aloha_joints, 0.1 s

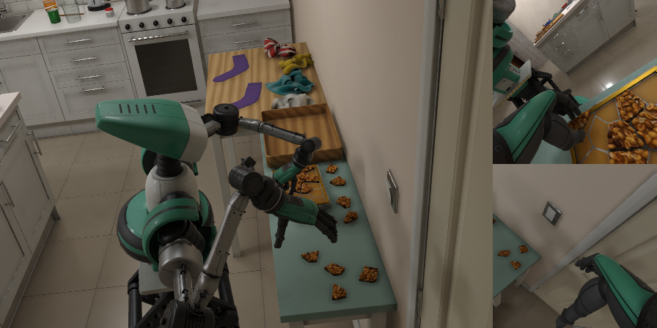R joints 116 95 -54 118 -80 106 -156, 317 -395 421, 3 -1 -100, 100 0 3, 96, tips 15 -12 123, 21 106 124, 4 106 125, -13 107 122, -28 104 102. L joints 87 51 -93 92 107 -111 -141, 400 265 57, -1 0 -100, 100 -8 -1, 27, tips 15 -24 124, 24 -66 125, 6 -66 125, -10 -41 62, -21 -40 56. Torso joints 269. Base. Camera 131 -1295 1229, 8 83 -54, 98 -17 -12
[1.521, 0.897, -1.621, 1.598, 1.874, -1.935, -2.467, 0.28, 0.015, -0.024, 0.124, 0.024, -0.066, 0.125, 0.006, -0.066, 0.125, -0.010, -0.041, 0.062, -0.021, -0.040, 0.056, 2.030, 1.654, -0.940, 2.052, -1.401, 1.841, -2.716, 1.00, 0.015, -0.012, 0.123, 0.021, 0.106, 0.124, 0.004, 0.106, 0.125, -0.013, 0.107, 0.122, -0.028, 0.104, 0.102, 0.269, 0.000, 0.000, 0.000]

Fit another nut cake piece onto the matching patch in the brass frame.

[1.516, 0.895, -1.623, 1.590, 1.868, -1.931, -2.473, 0.12, 0.014, -0.027, 0.124, 0.024, -0.065, 0.125, 0.006, -0.064, 0.125, -0.010, -0.041, 0.061, -0.021, -0.040, 0.056, 2.030, 1.654, -0.940, 2.052, -1.401, 1.841, -2.716, 1.00, 0.015, -0.012, 0.123, 0.021, 0.106, 0.124, 0.004, 0.106, 0.125, -0.013, 0.107, 0.122, -0.028, 0.104, 0.102, 0.269, 0.000, 0.000, 0.000]
